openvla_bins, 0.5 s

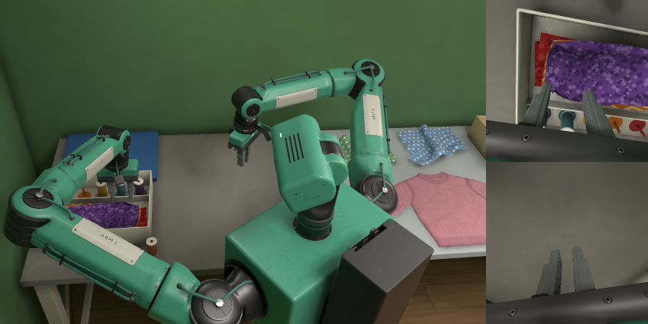R 1 -6 1431, -5 75 66, -51 55 -67, 15. L -359 96 1403, -6 75 66, -99 3 -12, 40. Base. Camera 1136, 5 -75 -66

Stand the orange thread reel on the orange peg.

128 128 128 128 128 128 34 181 176 86 128 128 128 92 128 128 128
